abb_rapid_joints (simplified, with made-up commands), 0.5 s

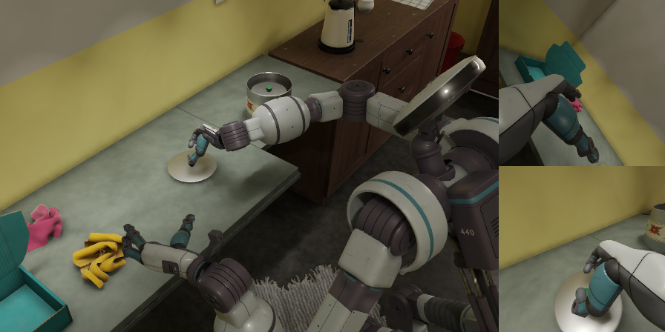R joints 120 3 -90 83 32 -78 135, 873 286 63, 37 50 -78, 82 -57 2, 23, tips 24 28 133, 25 89 135, 9 54 92. L joints 27 37 82 133 72 -84 79, 412 649 312, 88 -43 -20, -42 -90 6, 119, tips 21 13 152, 30 -130 154, 6 -130 154. Torso joints 283. Base. Camera -382 1009 1205, 60 -47 -64, -62 -79 0
T_ROB_R: MoveAbsJ [119.5,3.1,-90.3,83.0,31.8,-78.1,134.6], v10, fine, tool0;
T_ROB_R: g_MoveTo 23.3;
T_ROB_R: Set_thumb [24.3,27.8,133.3];
T_ROB_R: Set_index [24.9,88.8,134.8];
T_ROB_R: Set_middle [8.7,54.2,92.4];
T_ROB_L: MoveAbsJ [26.9,36.8,81.7,132.8,72.5,-84.3,79.2], v10, fine, tool0;
T_ROB_L: g_MoveTo 119.0;
T_ROB_L: Set_thumb [21.3,13.5,151.9];
T_ROB_L: Set_index [29.9,-129.6,153.6];
T_ROB_L: Set_middle [5.8,-130.1,154.5];
Set_torso [282.9];
Set_base [0.0,0.0,0.0];

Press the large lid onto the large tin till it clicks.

T_ROB_R: MoveAbsJ [118.7,2.7,-90.8,82.6,30.6,-77.2,135.2], v30, fine, tool0;
T_ROB_R: Set_thumb [24.4,28.1,133.2];
T_ROB_R: Set_index [24.5,88.7,134.8];
T_ROB_R: Set_middle [8.7,54.3,92.0];
T_ROB_L: MoveAbsJ [26.9,36.7,81.7,132.7,72.5,-84.3,79.1], v10, fine, tool0;
Set_base [0.1,-0.1,0.0];
